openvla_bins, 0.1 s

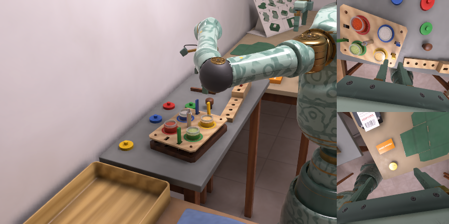R 626 -412 1713, 6 88 48, 57 -42 71, 110. L 139 -84 1288, 4 88 47, 50 -42 76, 26. Base. Camera 705, -5 -88 -47

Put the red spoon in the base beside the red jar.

128 128 128 128 128 128 255 138 122 142 128 127 128 60 128 128 128
